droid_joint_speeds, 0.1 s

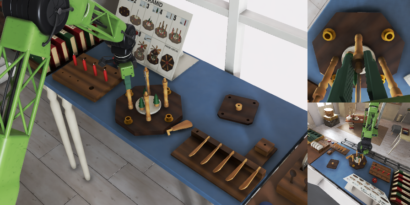R joints 4 39 97 -1 43 49, 881 -58 896, 0 -1 -100, 79 61 0, 18. Torso joints 557. Base. Camera -194 -662 1950, 66 31 -68, 37 -93 -6

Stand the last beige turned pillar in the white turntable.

[0.00, -0.01, 0.01, 0.00, 0.00, 0.00, 0.72, -0.001, 0.000, 0.000, 0.00]
